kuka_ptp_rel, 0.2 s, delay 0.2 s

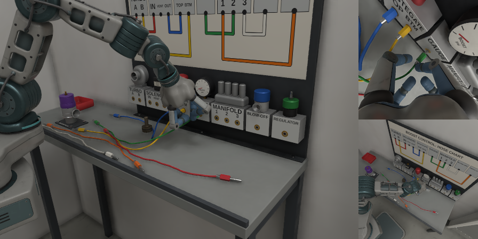R joints -39 77 22 104 -23 29 53, 635 -97 90, 50 4 -86, 22 -97 8, 34, tips 0 -33 159, 2 0 152, 0 20 124, -21 0 124. Torso joints 561. Base. Camera 61 -771 431, 57 74 -36, 78 -63 -5

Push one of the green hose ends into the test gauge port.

GRIP(22.8)
SET_thumb({thumb_x 0.0, thumb_y 3.4, thumb_z -1.1})
